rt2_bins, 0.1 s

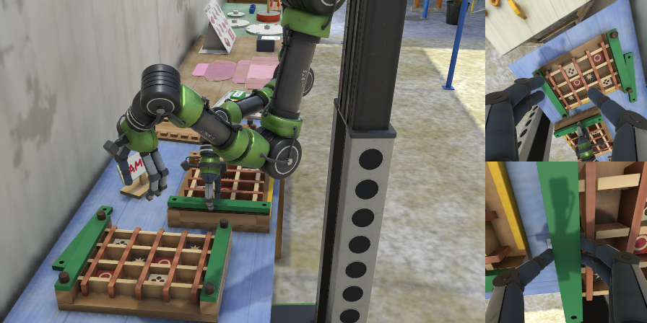R 304 42 88, -2 -3 -100, -13 -99 3, 30, tips 0 -23 144, 12 24 146, -12 24 146. L 439 390 351, 3 2 -100, 76 -64 1, 59, tips 0 39 146, 12 -38 147, -12 -38 147. Base. Camera 261 1351 914, -3 -88 -47, -100 3 1

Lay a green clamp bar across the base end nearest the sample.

0 128 128 126 128 129 128 224 128 128 128 128 128 128 128 128 128 128 128 128 128 128 128 134 128 128 128 128 128 128 128 128 128 128 128 128
